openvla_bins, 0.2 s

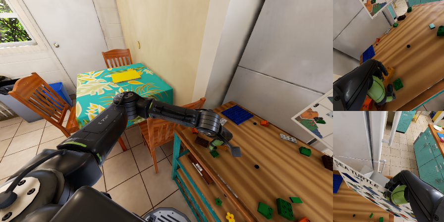R 638 -36 148, -35 53 77, 93 12 34, 0, tips 16 40 124, 23 53 125, 4 53 125, -12 52 121, -27 50 109. L 232 162 502, 1 75 66, -90 29 -32, 15, tips 17 -26 106, 17 -68 108, 6 -44 74, -10 -40 66, -21 -39 60. Base. Head 24 41. Camera 1361, 0 -75 -66

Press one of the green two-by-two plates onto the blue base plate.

128 128 128 128 128 128 1 128 128 128 128 128 128 128 128 128 128 128 128 128 128 128 128 128 128 128 128 128 41 128 128 128 128 128 128 128 128 128 128 128 128 128 128 128 128 128 128 128 128
